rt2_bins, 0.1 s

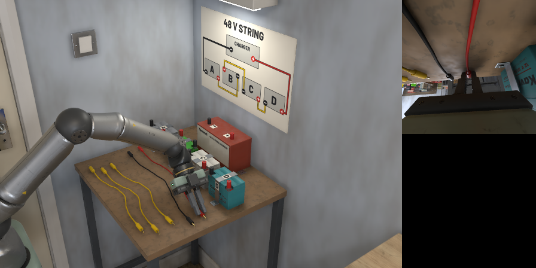R 612 -228 816, -2 -71 -71, 100 -3 0, 11. Camera -4 -1161 1722, 48 73 -49, 83 -56 -1

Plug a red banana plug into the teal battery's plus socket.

0 128 128 128 128 128 128 255
